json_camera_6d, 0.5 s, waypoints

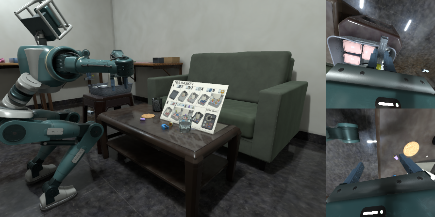R -283 -135 1196, 1 96 26, 53 -23 81, 102. L -667 -282 1641, 1 96 27, -78 -16 60, 17. Base. Camera 817, -1 -96 -26
{"right": {"position": [-0.283, -0.135, 1.196], "rotation": [-0.846, -0.130, 0.517, 0.533, -0.229, 0.814], "gripper": 0.102}, "left": {"position": [-0.667, -0.282, 1.641], "rotation": [-0.623, 0.215, -0.752, -0.782, -0.158, 0.603], "gripper": 0.017}, "base": [0.000, 0.000, 0.000]}

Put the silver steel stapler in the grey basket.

{"right": {"position": [-0.283, -0.135, 1.196], "rotation": [-0.846, -0.129, 0.518, 0.533, -0.229, 0.814], "gripper": 0.102}, "left": {"position": [-0.667, -0.282, 1.641], "rotation": [-0.623, 0.216, -0.752, -0.782, -0.157, 0.603], "gripper": 0.015}, "base": [-0.011, -0.062, -0.044]}
